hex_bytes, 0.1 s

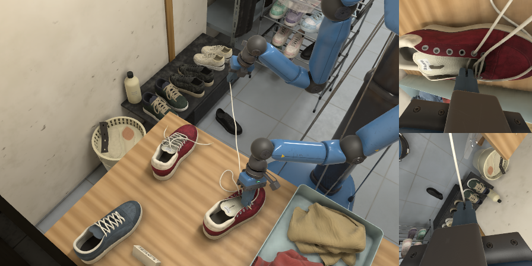R 151 1048 1052, -34 93 16, -93 -32 -16, 3. L 187 1144 531, -16 89 -43, 85 35 40, 3. Base. Camera 2039, 1 81 59, 100 -2 0

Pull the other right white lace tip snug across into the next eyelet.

800800800800800800FFF7D48097DA800800800FFF800800800
